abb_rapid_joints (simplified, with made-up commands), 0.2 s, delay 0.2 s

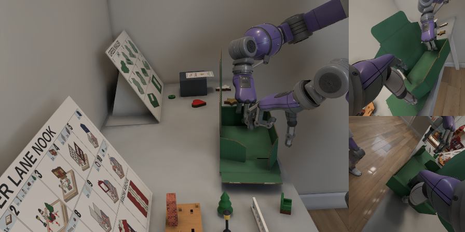R joints 78 43 -63 92 81 -68 -51, 498 -139 812, 6 -16 -98, 4 99 -16, 5, tips 17 41 124, 24 62 125, 6 60 123, -11 43 55. L joints 47 42 -27 119 52 -62 0, 490 119 883, 14 -15 -98, -73 65 -20, 84, tips 14 3 125, 24 -96 125, 6 -96 125, -10 -41 66. Torso joints 421. Base. Camera 707 864 1273, 2 -92 -40, -100 1 -7
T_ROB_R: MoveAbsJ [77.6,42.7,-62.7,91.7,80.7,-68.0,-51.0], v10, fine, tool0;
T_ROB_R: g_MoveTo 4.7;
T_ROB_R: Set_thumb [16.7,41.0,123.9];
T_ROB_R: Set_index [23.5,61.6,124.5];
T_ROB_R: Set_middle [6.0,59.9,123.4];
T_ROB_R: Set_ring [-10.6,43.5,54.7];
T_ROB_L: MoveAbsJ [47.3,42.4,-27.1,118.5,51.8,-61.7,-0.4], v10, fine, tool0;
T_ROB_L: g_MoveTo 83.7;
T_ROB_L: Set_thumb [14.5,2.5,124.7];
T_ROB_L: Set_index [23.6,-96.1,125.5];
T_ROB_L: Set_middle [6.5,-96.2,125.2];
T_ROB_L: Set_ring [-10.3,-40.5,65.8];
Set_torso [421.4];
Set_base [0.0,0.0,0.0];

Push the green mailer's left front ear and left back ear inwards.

T_ROB_R: MoveAbsJ [77.6,42.5,-62.6,91.1,81.2,-68.2,-51.5], v20, fine, tool0;
T_ROB_R: g_MoveTo 0.0;
T_ROB_R: Set_thumb [17.2,61.7,114.7];
T_ROB_R: Set_index [22.4,53.4,121.7];
T_ROB_R: Set_middle [5.8,54.4,120.7];
T_ROB_R: Set_ring [-10.5,42.9,56.4];
T_ROB_L: MoveAbsJ [45.3,37.6,-26.7,123.6,32.7,-71.7,19.5], v150, fine, tool0;
T_ROB_L: g_MoveTo 89.1;
T_ROB_L: Set_thumb [14.6,5.1,124.6];
T_ROB_L: Set_index [23.6,-98.6,125.4];
T_ROB_L: Set_middle [6.4,-99.2,125.0];
T_ROB_L: Set_ring [-9.8,-40.5,65.9];
